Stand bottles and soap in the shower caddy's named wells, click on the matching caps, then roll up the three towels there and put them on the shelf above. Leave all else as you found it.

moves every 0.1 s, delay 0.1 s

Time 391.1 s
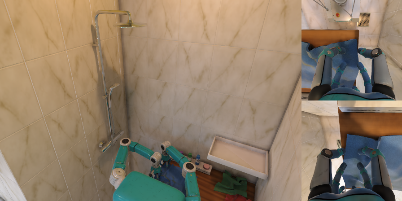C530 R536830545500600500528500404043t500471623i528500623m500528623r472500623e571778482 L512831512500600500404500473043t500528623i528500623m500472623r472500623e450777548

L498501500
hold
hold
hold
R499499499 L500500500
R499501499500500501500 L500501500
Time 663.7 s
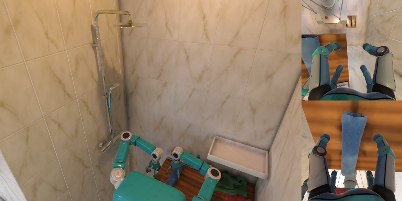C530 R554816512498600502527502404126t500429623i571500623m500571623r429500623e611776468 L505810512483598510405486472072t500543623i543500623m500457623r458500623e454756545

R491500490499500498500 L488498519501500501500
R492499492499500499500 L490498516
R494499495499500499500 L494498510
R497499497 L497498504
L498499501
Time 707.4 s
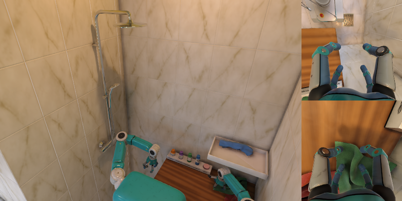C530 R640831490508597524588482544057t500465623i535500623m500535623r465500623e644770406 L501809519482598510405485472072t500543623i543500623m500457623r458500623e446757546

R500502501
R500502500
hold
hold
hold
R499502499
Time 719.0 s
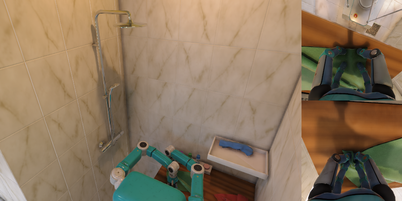C530 R551835534511599494527491404007t500490623i510500624m500511625r488500623e587779479 L545836494500600500420500440037t500524623i525500623m500474623r472500623e488774536

Lt500495500i495500500r504500500
Lt500495500m500505500
Lt500495500i495500500m500505500r504500500
Lt500495500i495500500r504500500
Lt500495500m500505500r504500500
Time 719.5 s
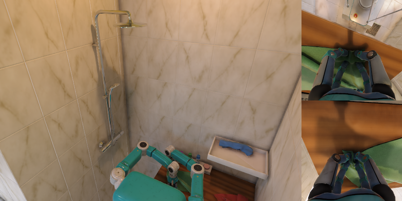C530 R551835534511599494527491404007t500490623i510500624m500511625r488500623e587779479 L545836494500600500420500440024t500517623i520500623m500480623r476500623e488774536

Lt500495500i495500500m500505500r504500500
Lt500495500i495500500m500505500r505500500
Lt500495500i495500500m500505500
Lt500495500i495500500m500505500r505500500
Lt500494500i494500500m500505500r505500500
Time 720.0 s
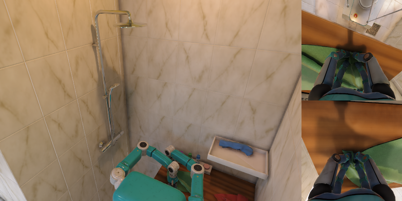C530 R551835534511599494527491404007t500490623i510500624m500511625r488500623e587779479 L545835494500600500420500440012t500511624i515500624m500485624r481500623e488774536

Lt500493499i494500499m500506500r505500500
Lt500498499i492500499m500506500r506500500
Li497500498m500508499r507500499
Lm500503498r507500499
Lr508500499
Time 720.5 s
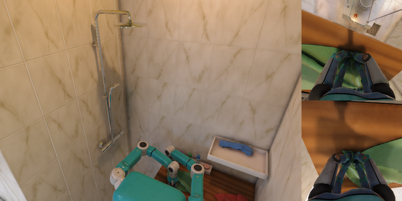C530 R551835534511599494527491404007t500490623i510500624m500511625r488500623e587779479 L546835494500600500420500440009t500511625i514500625m500488625r484500625e487774536

Lt500495497i493500497m500508496r506500497
Lt500490495i485500493m500516493r513500493
Lt500485491i479500488m500522488r520500488
Lt500484491i477500487m500524486r522500487
Lt500484491
hold
Lr520500488
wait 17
R502495498 L498496498500503499500
R505489496499501499500 L496490497499505497500e493492504
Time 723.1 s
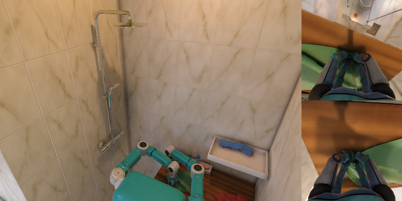C530 R551834534511599494527491404007t500490623i510500624m500511625r488500623e588778479 L545835494500600500419500441006t500509624i512500624m500490624r487500623e487774536

R508480493499501497500 L494480496498509494500
R510473490499500496500t500517490 L492472495498511493500
R511470489498500496500 L491470495498512492500
R512471489498500496500 L492470495497513492500
R511471489498500496500e508478495 L492470496497513492500
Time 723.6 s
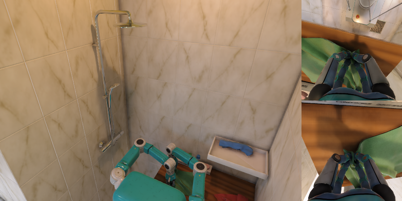C530 R556823530516598492526487404007t500491623i510500624m500511625r488500623e592771477 L542824492512599495411508456006t500509624i512500624m500490624r487500623e479768540

R511471489498500497500 L492470495497512492500
R510469491498500497500e502467494 L494469495498510493500
R507469493498500496500e497463493 L496468497498507495500
R504467495498500497500e491463494 L498467497499503497500
R503468497498500497500e489469494 L500468498499501498500
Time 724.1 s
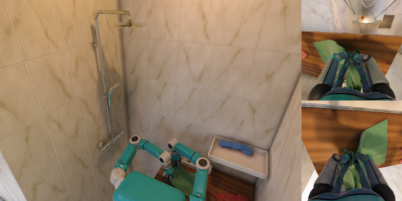C530 R561807525522597488526483405007t500491623i510500624m500511625r488500623e592754474 L539807490522597488406518471006t500509624i512500624m500490624r488500623e472762542

R502467499498500497500e487473494 L501467499499500498500
R501467499498500497500e486475494 L501467498498500497500
R500466499e486476494 L501467498
R501467498499500498500e485476493 L501467498499500498500
R502468498499500497500e482476492 L501467498499500497500
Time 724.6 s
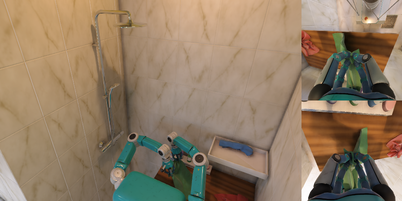C530 R562789525526596486525479405007t500491623i510500624m500511625r488500623e585740471 L540790489526596486407521471006t500509624i512500624m500490624r488500623e471754540

R502467498499500497500e482479493 L502467498499500497500
R505467497499501497500e486481492 L504468496499500498500
R509469495499501498500e491482491 L509469494
R513472492e498482488 L514472491
R517475490e504483486 L516475489500500499500
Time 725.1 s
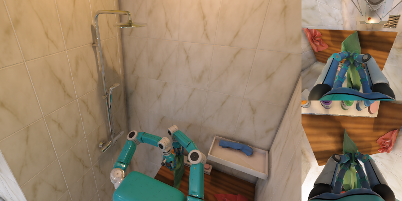C530 R565773523530594484524476406007t500491623i510500624m500511625r489500623e579729465 L543773488529594484407524471006t500509624i512500624m500490624r488500623e474745536

R515480491 L515481491
R510486493500500499500 L510487493
R505493497e500495496 L504493497
L501497498
R499498499
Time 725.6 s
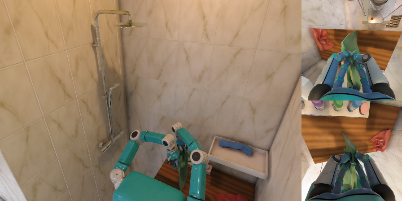C530 R571766520530594484523476406007t500491623i510500624m500511625r489500623e580724462 L549766484530594484408524471006t500509624i512500624m500490624r488500623e478742532

hold
hold
hold
hold
hold
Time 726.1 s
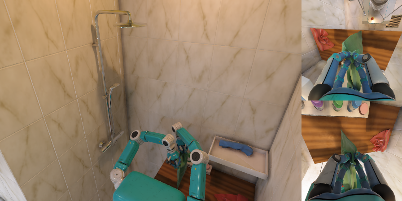C530 R571766520530594484523476406007t500491623i510500624m500511625r489500623e580724462 L549766484530594484408524471006t500509624i512500624m500490624r488500623e478742532

hold
hold
hold
hold
hold
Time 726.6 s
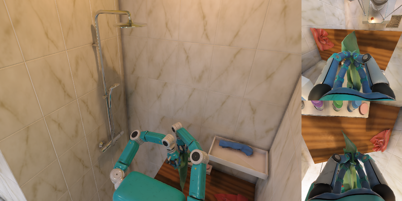C530 R571766520530594484523476406007t500491623i510500624m500511625r489500623e580724462 L549766484530594484408524471006t500509624i512500624m500490624r488500623e478742532

hold
hold
hold
hold
hold
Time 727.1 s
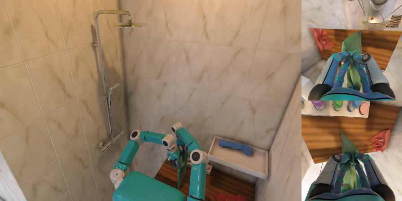C530 R571766520530594484523476406007t500491623i510500624m500511625r489500623e580724462 L549766484530594484408524471006t500509624i512500624m500490624r488500623e478742532

hold
hold
hold
hold
hold
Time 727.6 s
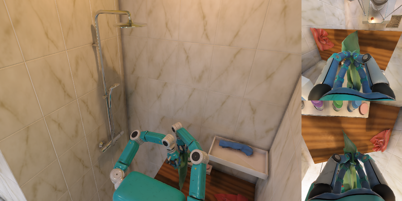C530 R571766520530594484523476406007t500491623i510500624m500511625r488500623e580724462 L549766484530594484408524471006t500509624i512500624m500490624r488500623e478742532

hold
hold
hold
hold
hold
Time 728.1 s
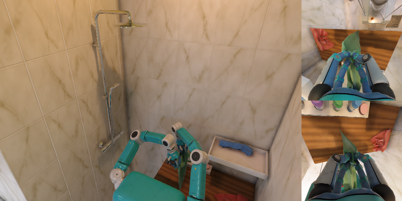C530 R571766520530594484523476406007t500491623i510500624m500511625r488500623e580724462 L549766484530594484408524471006t500509624i512500624m500490624r488500623e478742532

hold
hold
hold
hold
hold
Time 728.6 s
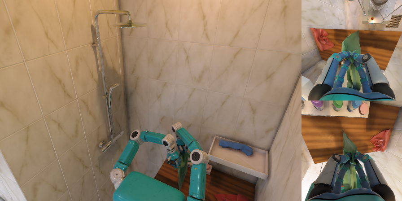C530 R571766520530594484523476406007t500491623i510500624m500511625r488500623e580724462 L549766484530594484408524471006t500509624i512500624m500490624r488500623e478742532

hold
hold
hold
hold
hold
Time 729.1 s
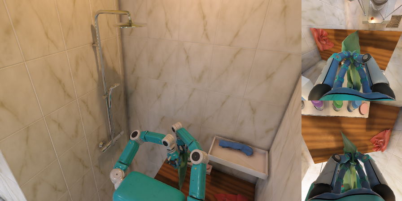C530 R571766520530594484523476406007t500491623i510500624m500511625r488500623e580724462 L549766484530594484408524471006t500509624i512500624m500490624r488500623e478742532

hold
hold
hold
hold
hold
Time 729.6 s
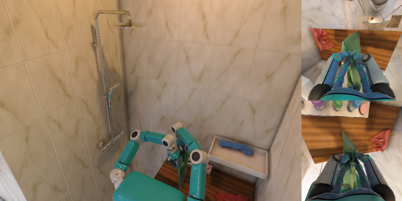C530 R571766520530594484523476406007t500491623i510500624m500511625r488500623e580724462 L549766484530594484408524471006t500509624i512500624m500490624r488500623e478742532

hold
hold
hold
hold
R504499497 L503499497
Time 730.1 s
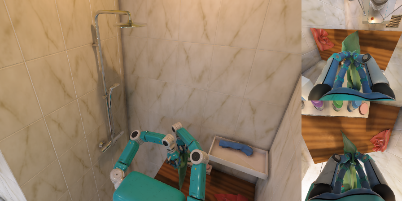C530 R571766520530594484523476406007t500491623i510500624m500511625r488500623e580724462 L549766484530594484408524471006t500509624i512500624m500490624r488500623e478742532

R509499495 L508499494
R515498492499500499500 L515499490499500499500
R519498490 L519499487
R521499489499500498500 L520499487499500498500
R522499488 L520499486
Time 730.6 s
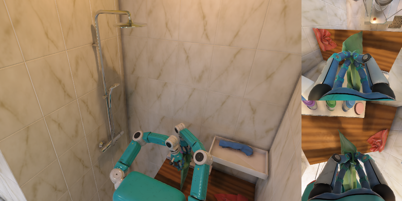C530 R579766516532593482523474406007t500491623i510500625m500511625r488500623e587723458 L557767480531593483408525470006t500509624i512500624m500490624r488500623e485741528

R522499489 L520499486499501498500
R522499490500500498500 L520499486
R522499490499500498500 L520499486500500498500
R521498489499500498500 L519499486499500498500
R521498489e509493487 L520499486
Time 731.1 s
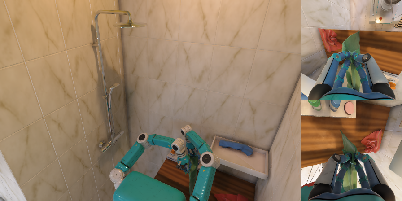C530 R591766510534592481523472407007t500491623i510500625m500511625r488500623e596721452 L568767473534592481409527470006t500509624i512500624m500490624r488500623e494741520

R521499490500500498500e505491486 L519501486499500499500
R516505492e506495491 L514507488500500498500
R509513496e507501496 L507513493
R499517502 L498516499500500500500
R491518506501500501500 L490518503500500502500
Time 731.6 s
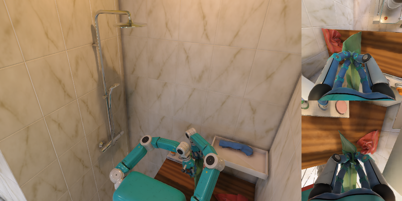C530 R598771507535591480522472407007t500491623i510500625m500511625r488500623e599720448 L575772469535592481409529470006t500509624i512500624m500489624r488500623e498744517

R485516508501500502500 L484516505500501502500
R484516508502500502500 L482516506501501502500
R484516509502500502500 L482516506
R483516509 L483516507500500502500
R483516509501500501500 L483516507
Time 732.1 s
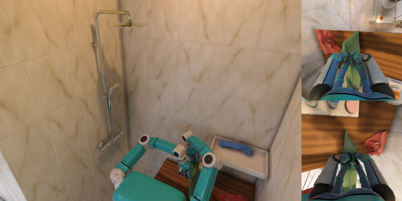C530 R590781511532593482523474406007t500491623i510500625m500511625r488500623e597723453 L567781474532593483408526470006t500509624i512500624m500489624r488500623e493748525

R483516508 L483516506500500501500
R484516508501501501500 L483516506
R484516509501501501500 L483516507501501501500
R484516509501500501500 L483517507
R484516509 L483517507500500502500
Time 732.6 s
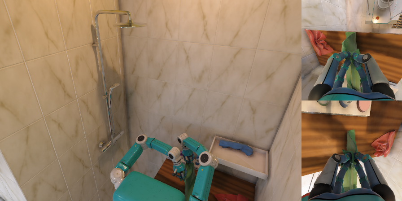C530 R582790516531594482523475406007t500491623i510500625m500511625r488500623e593728459 L559791478531594483408526471006t500509624i512500624m500489624r488500623e487753532

R483516508501500501500 L482516507e487506510
R483516508 L483516507500500501500
R484516509502500501500 L483516507501500501500
R484516509502500501500 L483516507
R483516508 L483517507500500502500
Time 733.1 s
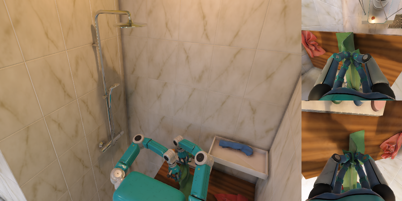C530 R573800521529594484524477406007t500491623i510500625m500511625r488500623e588733465 L550801483529594485407524471006t500509624i511500624m500490624r488500623e480757537

R483515508501500502500 L483516507500500502500
R483515509502500503500 L483516507501501502500
R484516509 L483516507502501503500
R484516508502500502500 L482516507501500503500
R484516508502500503500 L482516508501500503500
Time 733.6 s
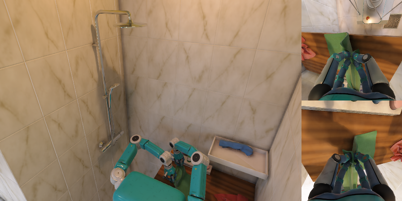C530 R565809525526596486525479405007t500491623i510500625m500511625r488500623e584739471 L542809487526596486406521471006t500509624i511500624m500490624r488500623e474762541

R484515508502500503500 L483516507501500503500
R483515508502500502500 L483516507501500503500
R483515508502500502500 L482516507501500502500
R484515508501500503500 L482516508502500502500
R484514508502500503500 L482515508502500503500
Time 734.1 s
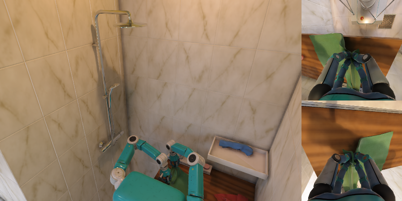C530 R557818530521597488526483405007t500491623i510500625m500511625r488500623e579746475 L534818492522597488406518472006t500509624i511500624m500490624r488500623e467766545

R483513509502500503500 L482514508502500504500
R482512509502500504500 L481513508502500505500
R481511509503500505500 L481511509502500505500
R481509509504500505500e496516506 L481510509503500505500
R481509509503500505500e498521506 L481510509503500505500
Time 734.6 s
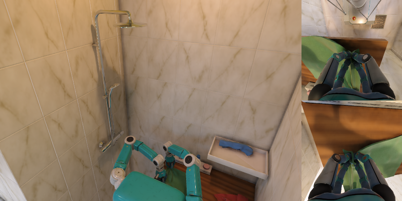C530 R547825535514599493527489404007t500491623i510500624m500511625r488500623e574754478 L524825497514599493405511472006t500509624i511500624m500490624r488500623e460769547

R485513507503500505500 L485513507502500505500
R491516505503501504500 L489516505502500504500
R496514502 L495515501502500503500
R499510500501500501500 L499511499
R500505499
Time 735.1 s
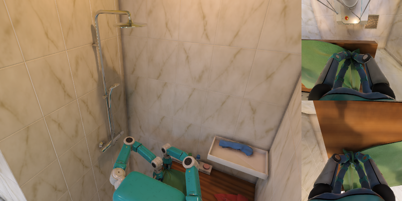C530 R543832538508600496527494404007t500491623i510500624m500511625r488500623e574761480 L519833500508600496404506472006t500509624i511500624m500490624r488500623e459772547

L500500499
hold
hold
R501502500502500503500 L500501499502500503500
R501504500503500505500 L500503498503500505500
R501504500503500506500 L500504498503501505500
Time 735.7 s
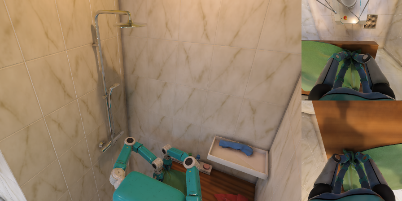C530 R543834538505600498527497404007t500491623i510500624m500511624r488500623e577761480 L519835500504600498404503472006t500509624i511500624m500490624r488500623e462772546

R500503501502500505500 L499503499502501504500
L499501499501500503500
hold
hold
R500503501t500513491i478500485m500477485r519500487 L498501499t500488492i483500489m500519488r516500490
R500503502t500498497i496500494m500495494r503500495 L497501499t500503498i498500496m500502496r501500497
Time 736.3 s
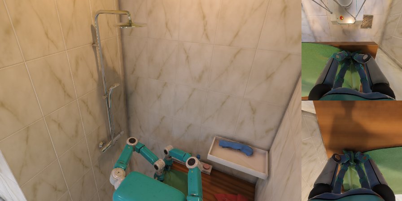C530 R543834538500600500528500404006t500490623i510500624m500511624r488500623e579762479 L519835500500600500404500473006t500509624i511500624m500490624r488500623e465772546

R499503503t500481500i517500499m500516499r484500500 L496501499t500519499i516500499m500483499r484500500
R499502504t500476500i524500499m500523499r478500500 L496501499t500522500i522500500m500477500r479500501
R499501503t500476501i525500500m500525500r477500501 L497500499t500524500i524500500m500475500r478500501e499498500
R499501502t500482500i515500500m500522500r481500500 L498499499t500518499i520500500m500479499r482500500e499498500
R498500501t500488500i505500500m500516500r486500500 Lt500513499i515500500m500485499r486500500e499497500
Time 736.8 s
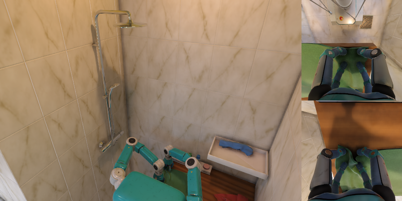C530 R543835540500600500527500404051t500467623i532500623m500531622r469500622e578763480 L518836499500600500404500473051t500533623i531500622m500468623r469500623e464771546

R498500500500500500500m500511500r490500500 L499499500i510500500r490500500
Rt500504500i493500499m500495500r505500500 L499499500t500497500i495500500m500505500r505500499
Rt500514498i484500496m500480497r519500497 Lt500487499i482500497m500517498r517500497
Rt500520496i477500492m500472493r527500493 Lt500482497i474500494m500525495r525500494
Rt500517496i481500493m500476493r523500493
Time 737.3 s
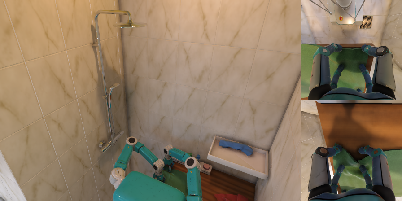C530 R543835540500600500527500404049t500468622i525500621m500530621r471500621e578763480 L518836499500600500404500473051t500533622i530500621m500469621r470500621e464771546

Rt500509498i491500497m500488497r512500497 Lt500491498i489500497m500512497r512500497
Rt500503501i500500502m500498502r502500502 Lt500497501i498500501m500503501r503500501
Rt500499502i504500504m500503504r497500504 Lt500500502i502500503m500498503r498500503
Rt500498502i504500504m500504503r496500503 Li504500503m500496503r496500503
Rt500498502i503500503m500503503 Lt500501502i503500503r497500503
